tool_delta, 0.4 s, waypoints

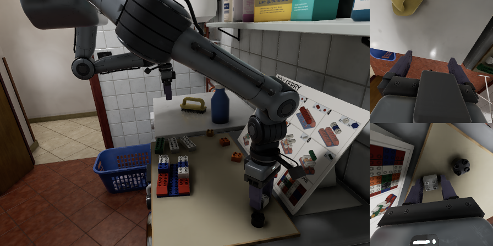R 172 447 487, 0 100 0, -72 0 -70, 45. L -110 337 1136, 0 100 0, 17 0 -98, 94. Base. Camera 474, -3 40 91, 100 7 0

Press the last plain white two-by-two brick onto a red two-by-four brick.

R500499500500500500460 L500500500 B500500500
